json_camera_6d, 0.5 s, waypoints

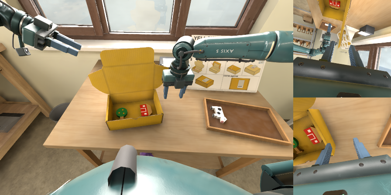R 117 -10 527, -1 70 72, 100 -4 5, 59. L -251 -172 422, 81 31 49, -15 -71 69, 39. Base. Head -8 46. Camera 1256, 0 -69 -72
{"right": {"position": [0.117, -0.010, 0.527], "rotation": [-0.063, -0.716, 0.695, 0.998, -0.041, 0.048], "gripper": 0.059}, "left": {"position": [-0.251, -0.172, 0.422], "rotation": [-0.562, 0.632, 0.534, -0.149, -0.712, 0.686], "gripper": 0.039}, "base": [0.000, 0.000, 0.000], "head": [-0.140, 0.805]}

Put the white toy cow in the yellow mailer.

{"right": {"position": [0.266, -0.005, 0.527], "rotation": [0.065, -0.718, 0.693, 0.998, 0.049, -0.043], "gripper": 0.056}, "left": {"position": [-0.251, -0.172, 0.422], "rotation": [-0.562, 0.632, 0.534, -0.149, -0.712, 0.686], "gripper": 0.039}, "base": [0.000, 0.000, 0.000], "head": [-0.140, 0.804]}
